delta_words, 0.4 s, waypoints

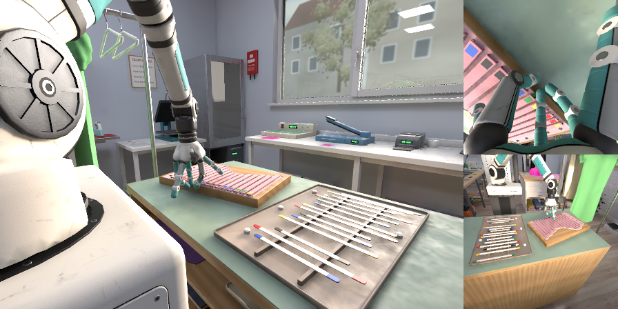R -139 256 737, 3 100 4, -83 0 56, 16, tips 0 -17 147, 113 -37 129, 10 13 147, -9 13 146, -112 -37 129. Base. Camera 299, 0 21 98, 100 2 0

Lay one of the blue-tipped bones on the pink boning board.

R right 17 up 32 near 28 cw 8 open 1t500500500i499500500m500500500r498501501l500500500 B500500500
